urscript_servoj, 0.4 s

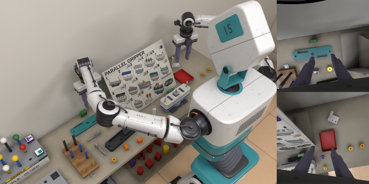R joints 107 36 -96 89 -76 94 67, 500 -180 1023, 0 0 -100, -26 -97 0, 52. L joints 107 47 -110 66 104 -89 20, 561 389 983, 0 0 -100, 7 -100 0, 52. Torso joints 359. Base. Camera -320 747 2070, 54 -40 -74, -60 -80 0
servoj([1.8629, 0.6251, -1.6842, 1.5468, -1.3313, 1.6339, 1.1764]) # right
rq_move(152) # right
servoj([1.8713, 0.8243, -1.9118, 1.1458, 1.8068, -1.5450, 0.3508]) # left
rq_move(152) # left
set_torso([0.359])
set_base([0.000, 0.000, 0.0000])

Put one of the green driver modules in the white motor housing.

servoj([1.8623, 0.6250, -1.6845, 1.5455, -1.3317, 1.6338, 1.1750]) # right
servoj([1.8620, 0.8240, -1.9094, 1.1310, 1.8031, -1.5328, 0.3371]) # left
set_base([0.000, 0.000, -0.0002])
